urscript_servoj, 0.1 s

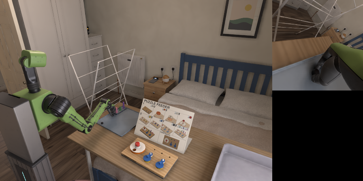R joints 29 -4 82 -72 -25, 641 -129 20, 7 -20 -98, 93 37 0, 7, tips 15 31 125, 15 62 125, 7 43 74, -10 40 65. Torso joints 696. Base. Camera -582 -1023 995, 80 41 -44, 45 -89 -2
servoj([0.5012, -0.0657, 1.4266, -1.2594, -0.4351])
rq_move(237)
set_thumb([0.015, 0.031, 0.125])
set_index([0.015, 0.062, 0.125])
set_middle([0.007, 0.043, 0.074])
set_ring([-0.010, 0.040, 0.065])
set_torso([0.696])
set_base([0.000, 0.000, 0.0000])

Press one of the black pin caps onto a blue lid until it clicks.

servoj([0.5018, -0.0653, 1.4257, -1.2590, -0.4351])
rq_move(255)
set_thumb([0.017, 0.049, 0.119])
set_index([0.018, 0.046, 0.119])
set_middle([0.007, 0.043, 0.071])
set_ring([-0.010, 0.040, 0.063])
set_base([0.000, 0.000, 0.0001])
